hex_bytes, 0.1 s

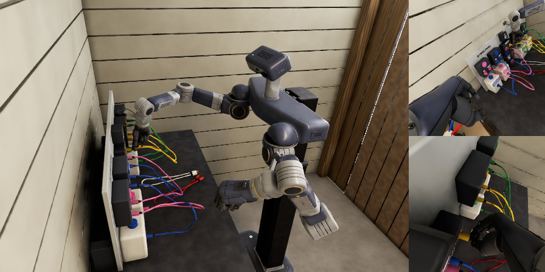R -320 764 1173, -19 89 -42, -11 41 91, 0, tips 14 40 124, 25 54 126, 7 54 125, -10 41 60, -21 40 54. L 79 608 631, -17 96 22, 96 22 -20, 12, tips 15 -28 124, 16 -66 125, 6 -44 75, -10 -40 66, -21 -39 59. Base. Camera 1014, 1 51 86, 100 -2 0

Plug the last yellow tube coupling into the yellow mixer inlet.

7FB7FC7FC800800800C7A7FF7DF8027FD81D80380081B8028017FE814800800800800800800800800800DF18008008008008008008008008008008008008008008007FC8017FF
